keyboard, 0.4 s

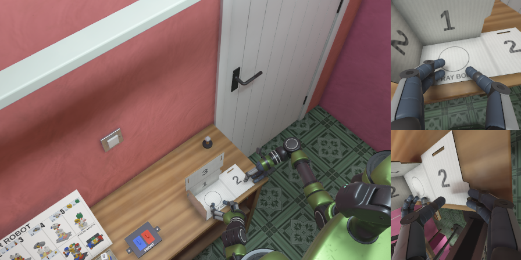R 234 1589 775, -51 83 -22, 74 56 37, 40, tips 0 -29 145, 12 31 147, -12 27 146. L 93 1598 655, -46 54 70, 88 17 45, 38, tips 0 27 145, 12 -28 147, -12 -28 146. Base. Camera 2400, -1 84 55, 100 1 0

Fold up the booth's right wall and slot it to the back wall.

R> d5 r4 s5 i10 e1 j12 x2 index 0 -2 0 L> z15 thumb 0 2 0
